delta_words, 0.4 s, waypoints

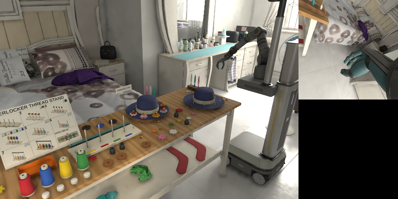R 723 661 2266, 0 100 0, -97 0 25, 18, tips 13 24 104, 20 54 105, 6 55 105. Base. Camera 784, -1 40 92, 100 2 0

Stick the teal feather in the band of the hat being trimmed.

R left 107 up 30 near 96 cw 13t500500500i500501500m500500500
